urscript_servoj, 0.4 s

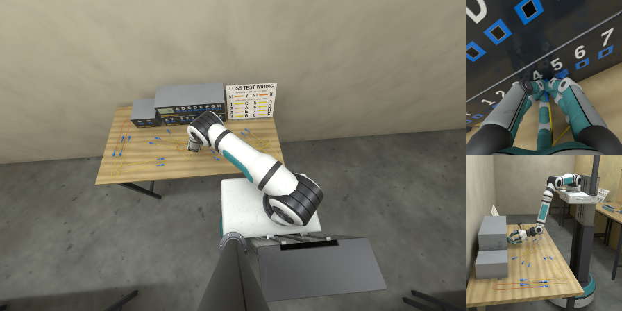R joints -44 84 74 -125 57 -26, 689 372 53, 95 -3 -32, -32 -12 -94, 7, tips 0 -8 147, 9 1 144, 8 13 150, -6 9 148, -8 -1 144. Torso joints 867. Base. Camera -1 185 950, 41 -3 -91, -8 -100 0
servoj([-0.7682, 1.4628, 1.2879, -2.1885, 0.9908, -0.4610])
rq_move(244)
set_thumb([0.000, -0.008, 0.147])
set_index([0.009, 0.001, 0.144])
set_middle([0.008, 0.013, 0.150])
set_ring([-0.006, 0.009, 0.148])
set_little([-0.008, -0.001, 0.144])
set_torso([0.867])
set_base([0.000, 0.000, 0.0000])

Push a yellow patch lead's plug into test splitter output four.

servoj([-0.7574, 1.4710, 1.2669, -2.2018, 0.9816, -0.4459])
rq_move(255)
set_thumb([0.000, -0.007, 0.146])
set_index([-0.003, 0.001, 0.138])
set_middle([0.004, 0.006, 0.147])
set_ring([-0.001, -0.003, 0.140])
set_little([0.001, 0.000, 0.138])
set_base([0.000, 0.000, -0.0003])
